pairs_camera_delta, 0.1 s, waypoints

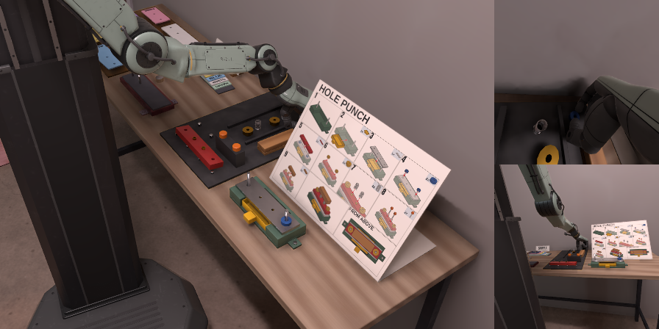R 158 -96 1520, 1 76 65, 100 4 -6, 7, tips 23 36 129, 24 72 131, 8 53 86, -14 49 76. Base. Camera 921, 0 -76 -65

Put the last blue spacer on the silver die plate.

position x=+0 y=+0 z=+0 rotation rx=-0.2 ry=-0.2 rz=-0.2 grip=-7 thumb thumb_x=+0 thumb_y=+4 thumb_z=-2 index index_x=+1 index_y=-6 index_z=-2 middle middle_x=+0 middle_y=+0 middle_z=-5 ring ring_x=+0 ring_y=+0 ring_z=-3 | base forward=+0 left=+0 turn_left=+0.0
